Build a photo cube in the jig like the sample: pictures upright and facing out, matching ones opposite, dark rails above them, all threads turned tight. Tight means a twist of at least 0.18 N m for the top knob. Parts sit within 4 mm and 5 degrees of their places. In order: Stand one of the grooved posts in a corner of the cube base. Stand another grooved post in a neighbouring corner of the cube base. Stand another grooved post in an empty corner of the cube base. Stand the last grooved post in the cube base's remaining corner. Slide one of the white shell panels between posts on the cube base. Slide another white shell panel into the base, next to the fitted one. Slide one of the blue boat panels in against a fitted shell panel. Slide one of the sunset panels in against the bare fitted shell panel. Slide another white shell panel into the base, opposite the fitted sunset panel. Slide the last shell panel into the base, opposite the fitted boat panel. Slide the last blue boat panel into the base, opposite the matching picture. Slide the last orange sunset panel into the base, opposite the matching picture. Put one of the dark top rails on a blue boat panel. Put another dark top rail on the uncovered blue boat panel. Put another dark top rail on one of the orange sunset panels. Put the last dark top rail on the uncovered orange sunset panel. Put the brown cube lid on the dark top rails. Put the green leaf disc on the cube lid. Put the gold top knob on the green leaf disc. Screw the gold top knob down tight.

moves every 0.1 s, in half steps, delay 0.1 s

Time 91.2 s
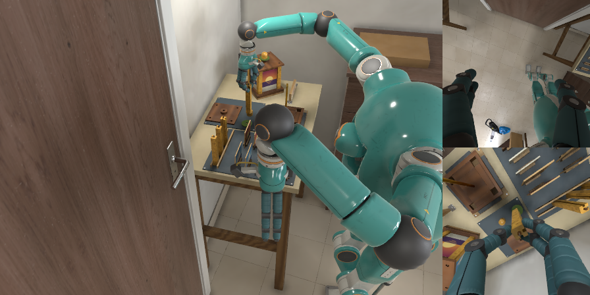C541 R518724603502600493428497431010t500487645i512517647m488511646e592665613 L518670396500600500507500600126t500575645i512426647m488426647e570645354

R601494570487498493500
R604498564489498496500i500485494m500497499
R606502554491498496500
R609510537491500496500
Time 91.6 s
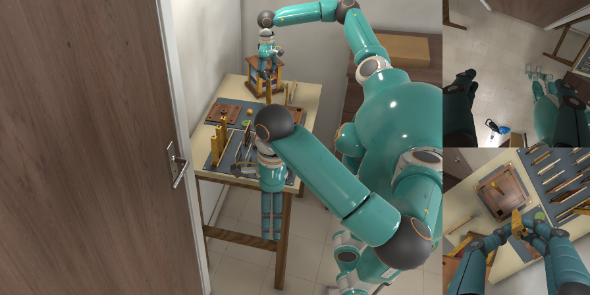C541 R540723617505599484429493430010t500487645i512517647m488511646e610655615 L518670396500600500507500600126t500575645i512426647m488426647e570645354

R607518518491500496500e565450480
R595530504493500497500
R578542496494500497500
R551548497
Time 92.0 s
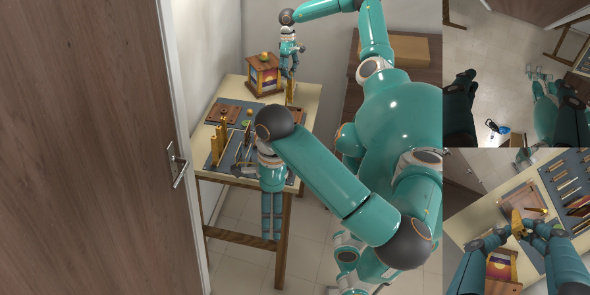C541 R562726622507597478429490430010t500487645i512517647m488511646e624644611 L518670396500600500507500600126t500575645i512426647m488426647e570645354

R523544498
R506528499
R502512500
hold
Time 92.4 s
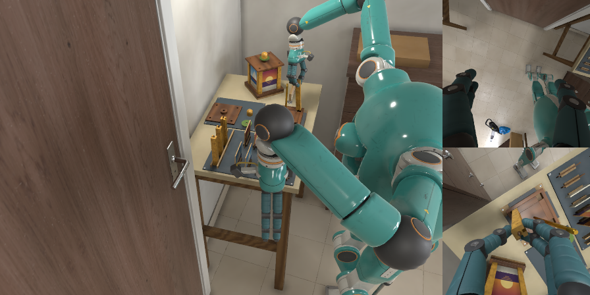C541 R569735621508597477429490431010t500487645i512517647m488511646e626643610 L518670396500600500507500600126t500575645i512426647m488426647e570645354

hold
hold
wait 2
R500502500500496502500
R502504500500494502500
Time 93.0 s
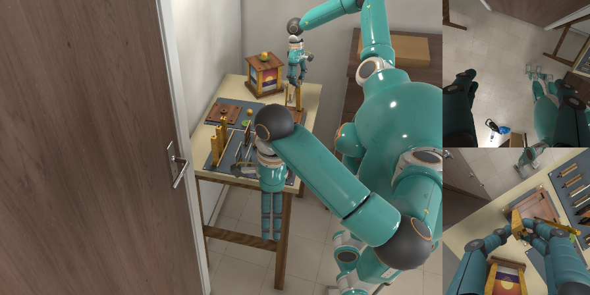C541 R569735621508597477429490430010t500487645i512517647m488511646e626643610 L518670396500600500507500600126t500575645i512426647m488426647e570645354

R502504500
R502504502
R499504504
R497502506
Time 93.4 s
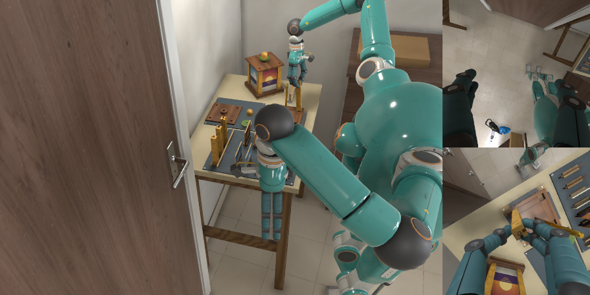C541 R570736622508597477431489429010t500487645i512517647m488511646e626643610 L518670396500600500507500600126t500575645i512426647m488426647e570645354

R495502507
R495502507
R497502504i500484493m500498499
R500504502
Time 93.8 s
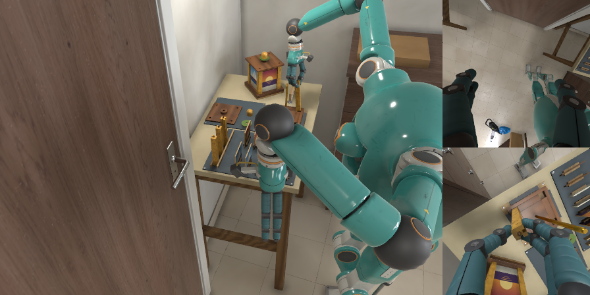C541 R569737623508597477431489429010t500487645i512517647m488511646e625644611 L518670396500600500507500600126t500575645i512426647m488426647e570645354

R503504494506500501500
R509506483511500504500
R512506478515500507500
R512508478515500509500
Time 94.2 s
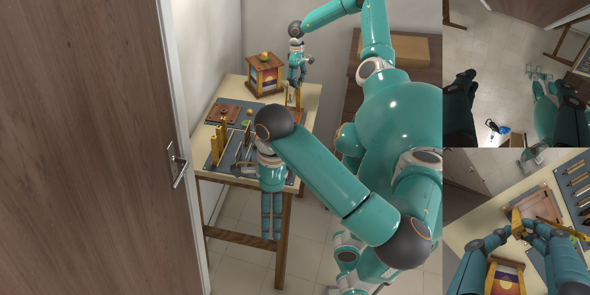C541 R570738621506598482431492428010t500487645i512516647m488511645e626642610 L518670396500600500507500600126t500575645i512426647m488426647e570645354

R510508479513500508500
R509508483511500506500
R504504491
Rt500511496m500498500
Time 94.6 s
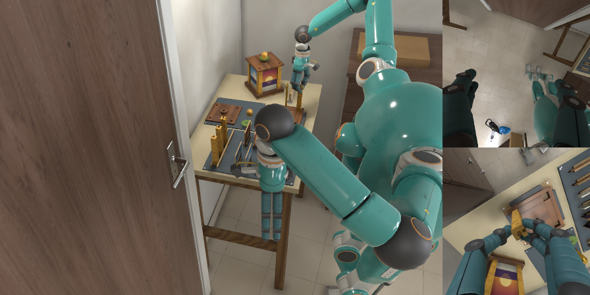C541 R572740617501600492431495427010t500487645i512517647m488511645e630637606 L518670396500600500507500600126t500575645i512426647m488426647e570645354

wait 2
Rt500505498i500492497m500499500
R500502500t500500499i500499500m500500499
Rt500499500i500501500m500502500
Rt500497500i500503500m500503500
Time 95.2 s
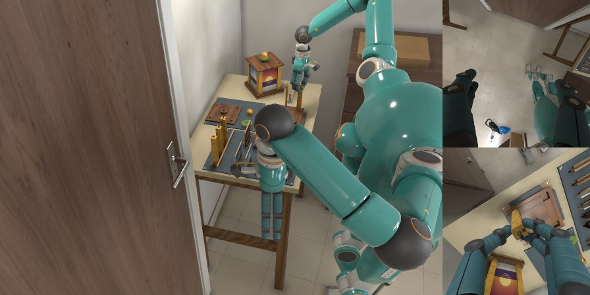C541 R572740617501600491431495427011t500486645i512518647m488511645e630637606 L518670396500600500507500600126t500575645i512426647m488426647e570645354

Rt500496500i500504500m500505500
Rt500491500i500507499m500509500
Ri500505500m500509501
Rt500494500i500502500
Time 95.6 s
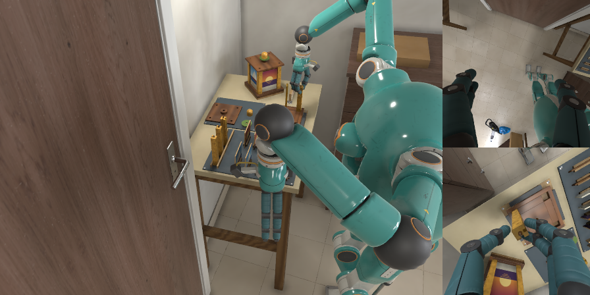C541 R572740617501600491431495427023t500480645i512523647m488517646e630638607 L518670396500600500507500600126t500575645i512426647m488426647e570645354

Rm500504501
hold
R500488500
R500468500m500501500
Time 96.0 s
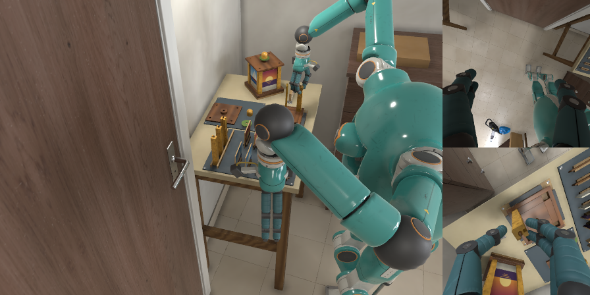C541 R572739617501600491431495427030t500476645i512524647m488523647e630637606 L518670396500600500507500600126t500575645i512426647m488426647e570645354

R498444498e523486486
R493426495500498500500e527486485
R480416488502490500500
R461418478502482502500
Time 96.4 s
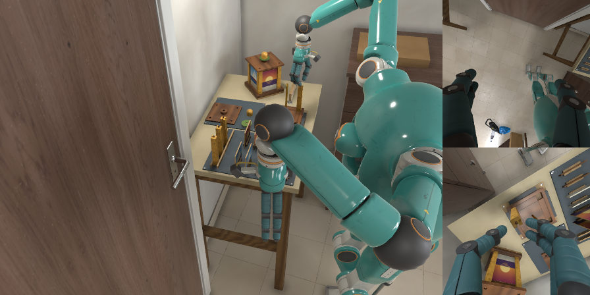C541 R571727617501600492432495427030t500476645i512523647m488523647e634635604 L518670396500600500507500600126t500575645i512426647m488426647e569645354

R438432464502472502500
R417450452502464502500
R402472445502460502500
R395492440502456502500
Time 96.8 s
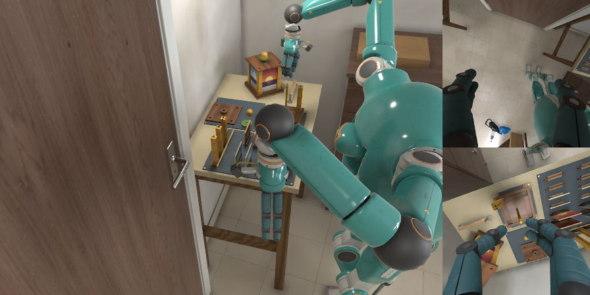C541 R556713608501600494451495413030t500476645i512523647m488523647e630637606 L518670396500600500507500600126t500575645i512426647m488426647e569645354

R394508437502452502500
R392514437503448505500
R391518439503448505500e379592514
R391518439503448505500
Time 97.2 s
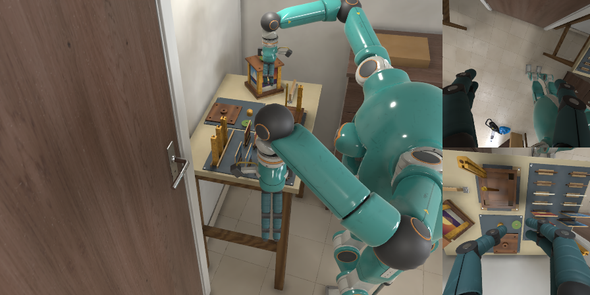C541 R533715595501600495485495401030t500476645i512523647m488523647e609655615 L518670396500600500507500600126t500575645i512426647m488426647e569645354

R394518437504448503500
R394524437504450503500
R394524437504454503500
R393528439504458503500
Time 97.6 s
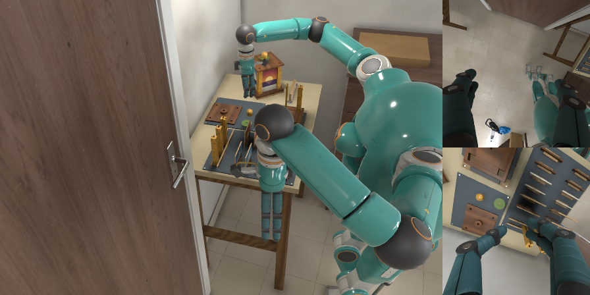C541 R507720580501600498526498404030t500476645i512523647m488523647e576673607 L518670396500600500507500600126t500575645i512426647m488426647e570645354

R404536445504466503500
R419550454504472503500
R444556471502482502500
R470556486
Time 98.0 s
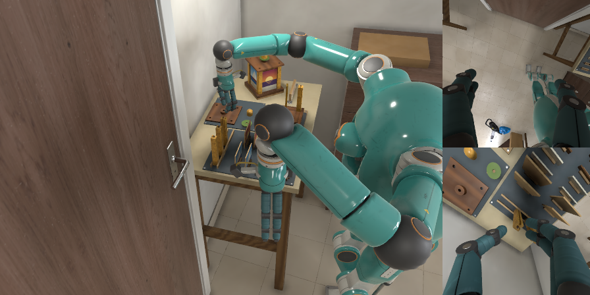C541 R491728571501600500545499411030t500476645i512523647m488523647e562678597 L518670396500600500507500600126t500575645i512426647m488426647e570645354

R489542496
R498522500500500502500
R500506500
hold
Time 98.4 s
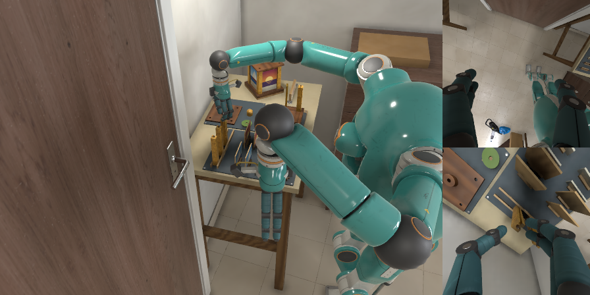C541 R488735570500600499547500412030t500476645i512523647m488523647e559682594 L518670396500600500507500600126t500575645i512426647m488426647e570645354

hold
hold
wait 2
R500516502
R499530504
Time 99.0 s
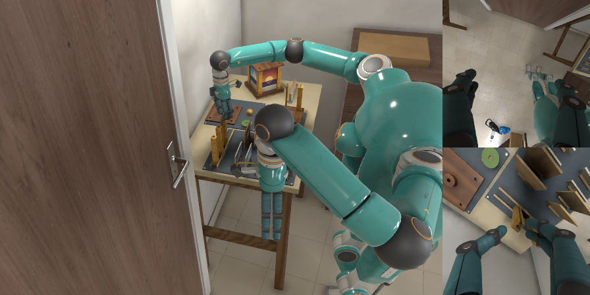C541 R488735570500600499547500412030t500476645i512523647m488523647e559682594 L518670396500600500507500600126t500575645i512426647m488426647e570645354

R502534502500500498500
R500526500
R500516500
hold
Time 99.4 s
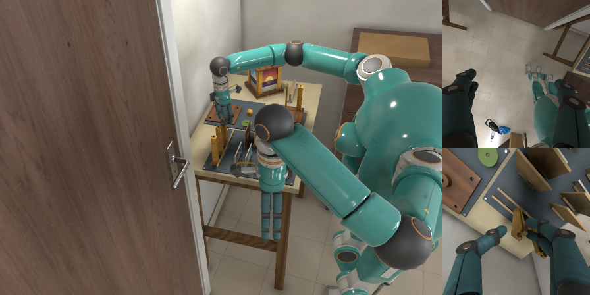C541 R489742570501600500547499412030t500476645i512523647m488523647e559685594 L518670396500600500507500600126t500575645i512426647m488426647e570645354

R500500500
hold
Rt500503500i500495500m500496500
Rt500511500i500488500m500488500
Ri500488500m500488500
Rt500501500i500498500m500498500
